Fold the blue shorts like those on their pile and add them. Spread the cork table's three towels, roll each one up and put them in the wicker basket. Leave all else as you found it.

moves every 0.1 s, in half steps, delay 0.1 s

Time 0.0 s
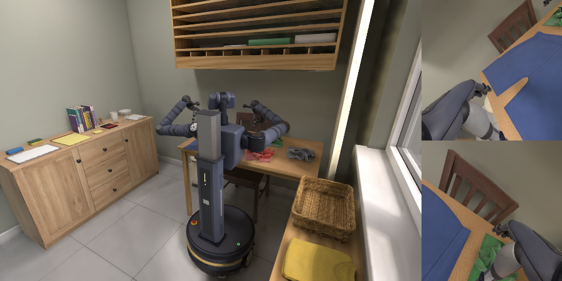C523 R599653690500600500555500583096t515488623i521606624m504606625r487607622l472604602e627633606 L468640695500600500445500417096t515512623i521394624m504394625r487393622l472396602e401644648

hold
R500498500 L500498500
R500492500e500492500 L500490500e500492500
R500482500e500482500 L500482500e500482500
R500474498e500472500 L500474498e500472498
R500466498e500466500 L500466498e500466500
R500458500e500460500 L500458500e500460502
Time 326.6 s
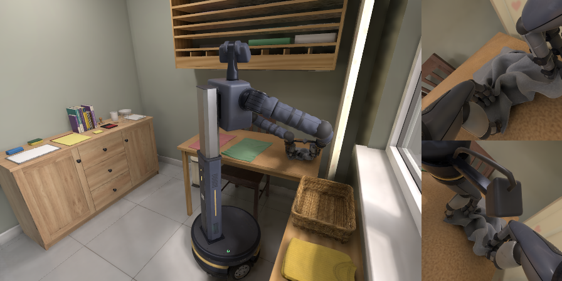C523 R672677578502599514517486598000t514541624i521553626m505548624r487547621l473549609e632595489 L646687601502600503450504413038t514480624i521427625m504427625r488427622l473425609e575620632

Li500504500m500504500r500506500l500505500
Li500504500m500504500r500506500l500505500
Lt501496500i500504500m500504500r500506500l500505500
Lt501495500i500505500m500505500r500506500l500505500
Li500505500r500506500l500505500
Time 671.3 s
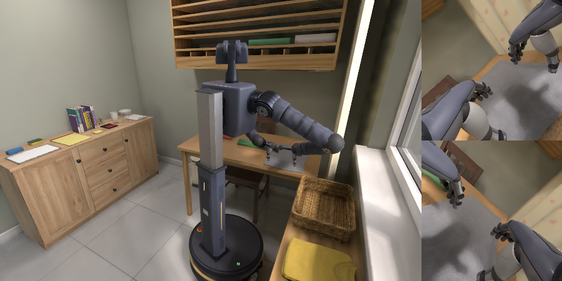C523 R641678569516594529542467584080t515499624i521594626m504594626r487595621l472596607e633601463 L608679587525595519425532441080t515501624i521406626m504405626r487405622l472405607e545613633

R504522504 L504522504
R500514502 L500514500
R500510500 L500508500
L500504500
L500504500
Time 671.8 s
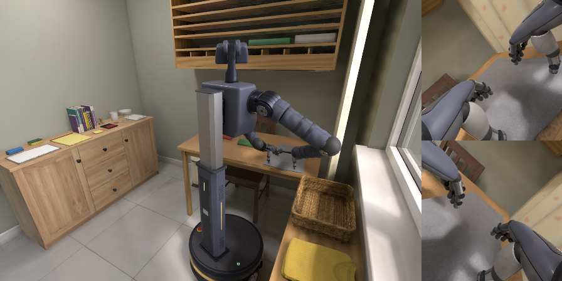C523 R642683569516594529542467584080t515499624i521594626m504594626r487595621l472596607e631605465 L609683588525595519426532441080t514500624i521406626m504405626r487405622l472405607e544616632

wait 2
R500502498502500498500 L498502498
R498502496 L498502496t502501501
R496502492t501499500 L496502492
R495502488502500500500 L493502488502502500500e492514492
R493502486504500500500 L491502484t502504500e487520489
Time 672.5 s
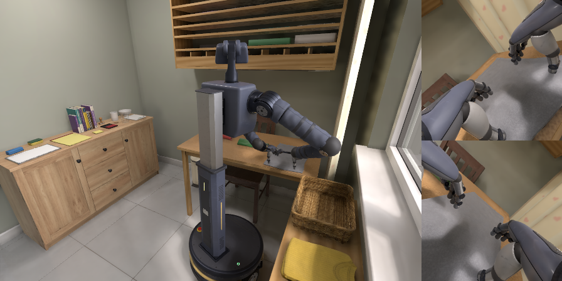C523 R641683569517594529542467584078t515501625i521594626m504594626r487595621l472596607e631605465 L608683588525595519426532441078t514498625i521406626m504405626r487405622l472405607e544617631

R489502483t501496500 L489502483502500498500t502505499e489522487
R487502481502500498500t501495500 L487502479504498498500t503507499
R489502481502500498500t501494500 L487502479504500498500t503507498
R489502481504502498500t501493499 L489502479t502508498
R489502481t500492499 L487502481502500498500t502508498e489518485
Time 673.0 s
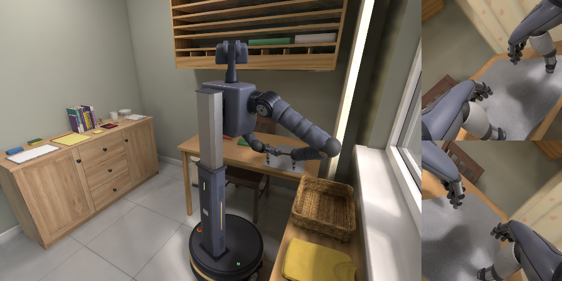C523 R639683565518593531542464584076t515503625i521594626m504594626r487595621l472596607e629605461 L606683583527594521426534442077t515498625i521406626m504405626r487405622l472405607e542621628

R489502483502500500500t500492498 L489502483e483522483
R491502486t500491498 L491502486502500500500e485518487
R494504490502500500500 L494502490502500500500
R498504492t500492499 L496502494t501506500
L496502496
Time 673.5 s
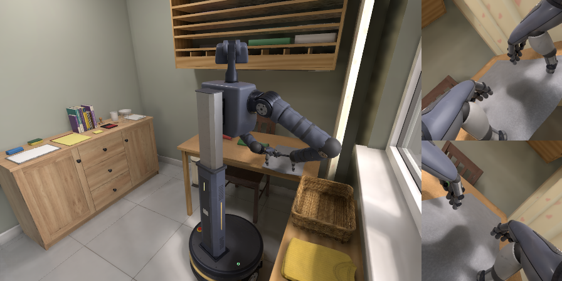C523 R637682561519592533542462582079t515500624i521594626m504594626r487595621l472596607e627604458 L604683580527593523426536443080t516501624i521406626m504405626r487405622l472405607e539625625

R498504496
Lt500506499
L498504498
R498502496 L498502498
R498496496502500498500 L498496496502500500500t500505499
R496490494504500498500t500493498e502490494 L496488494504500498500e492510494
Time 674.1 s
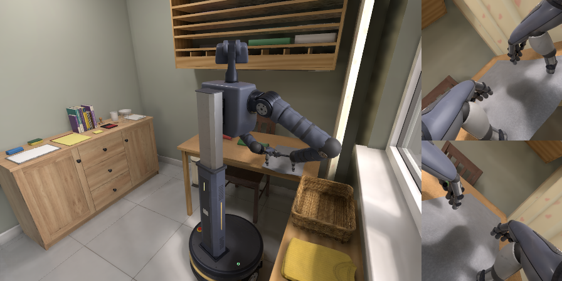C523 R637682561519592533542462582080t515499625i521594626m504594626r487595621l472596607e627604457 L604683579528593523426536443081t516501625i521406626m504405626r487405622l472405607e539625625

R491484486506500496500 L491484488506500496500e483522485
R487482477508500496500t499498499 L487484481508500496500t500498500e481526477
R480488467508500496500t500504501 L480488469508500496500t499496501e480530467
R478494459508500496500t500506502 L476492459510500494500e478534457
R476500457508500496500 L476498457510500494500e476534453
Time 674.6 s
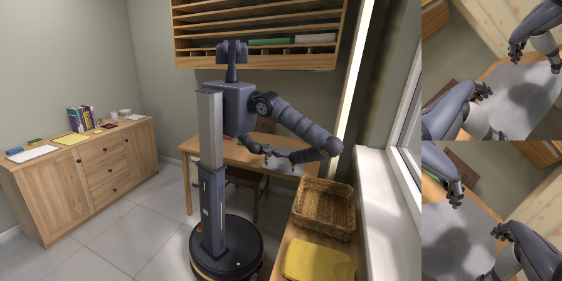C523 R634679556522590538541456580086t515494623i521594626m504594626r487595621l472596607e625600453 L601679575530591528427541445083t516503624i521406626m504405626r487405622l472405607e535630620

R476504461508500496500 L478504459508500496500t500498500e476530455
R483512473506500496500 L485514471506500496500t500499500e476524463
R491518484504500498500t500501500 L491520482504500498500e481518473
R496514494 L496514494
hold
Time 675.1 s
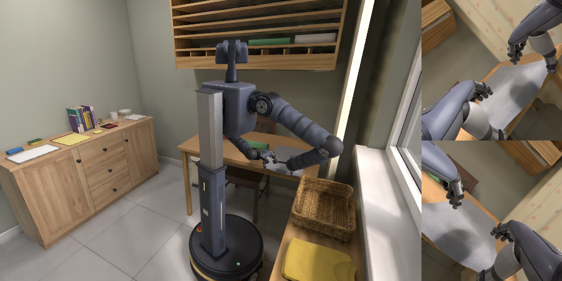C523 R630681548525586544539450577080t515499625i521594626m504594626r487595621l472596607e622599449 L596681566534588534429547448080t515501625i521406626m504405626r487405622l472405607e529638610

hold
L498500500
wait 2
L500502502
R500500502
hold
